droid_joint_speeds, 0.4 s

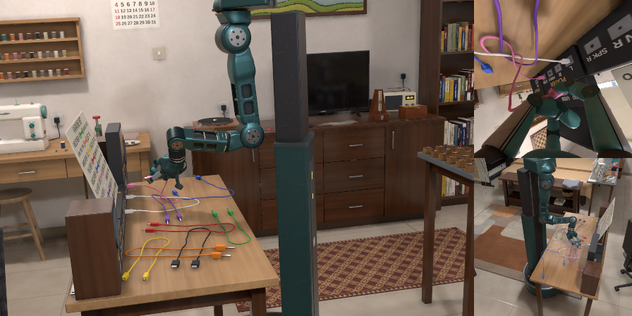R joints -31 -13 113 -35 -104 15, 427 -3 106, 79 -27 -55, 61 47 64, 21, tips 0 30 105, 11 6 149, -12 7 149. Torso joints 767. Base. Camera -365 1795 628, 24 -94 -23, -97 -24 -5

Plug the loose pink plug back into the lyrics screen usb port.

[-0.03, -0.02, -0.18, -0.62, 0.20, -0.28, 0.96, 0.000, 0.000, 0.000, 0.000, 0.000, 0.000, 0.000, 0.000, 0.000, 0.000, 0.000, 0.000, 0.000]
